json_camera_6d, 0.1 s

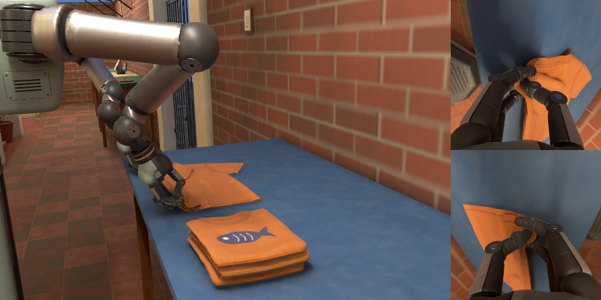R -133 136 1190, 47 79 38, -80 57 -19, 0, tips 0 2 139, 23 -8 139, 0 17 148, -23 0 143. L -282 57 1573, 48 79 38, 81 -57 17, 0, tips 0 -1 139, 23 7 140, 0 -16 148, -23 0 143. Base. Camera 445, -4 -97 -24
{"right": {"position": [-0.133, 0.136, 1.190], "rotation": [0.367, 0.216, -0.905, -0.800, 0.570, -0.189], "gripper": 0.000, "thumb": [0.000, 0.002, 0.139], "index": [0.023, -0.008, 0.139], "middle": [0.000, 0.017, 0.148], "ring": [-0.023, 0.000, 0.143]}, "left": {"position": [-0.282, 0.057, 1.573], "rotation": [-0.351, -0.220, 0.910, 0.806, -0.566, 0.174], "gripper": 0.000, "thumb": [0.000, -0.001, 0.139], "index": [0.023, 0.007, 0.140], "middle": [0.000, -0.016, 0.148], "ring": [-0.023, 0.000, 0.143]}, "base": [0.000, 0.000, 0.000]}

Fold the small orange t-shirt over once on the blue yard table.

{"right": {"position": [-0.134, 0.136, 1.189], "rotation": [0.367, 0.217, -0.905, -0.800, 0.570, -0.187], "gripper": 0.000, "thumb": [0.000, 0.007, 0.137], "index": [0.023, 0.000, 0.143], "middle": [0.000, -0.001, 0.142], "ring": [-0.023, 0.000, 0.144]}, "left": {"position": [-0.283, 0.056, 1.571], "rotation": [-0.352, -0.219, 0.910, 0.805, -0.567, 0.175], "gripper": 0.000, "thumb": [0.000, -0.006, 0.137], "index": [0.023, 0.000, 0.144], "middle": [0.000, 0.002, 0.142], "ring": [-0.023, 0.001, 0.143]}, "base": [0.000, 0.000, 0.000]}
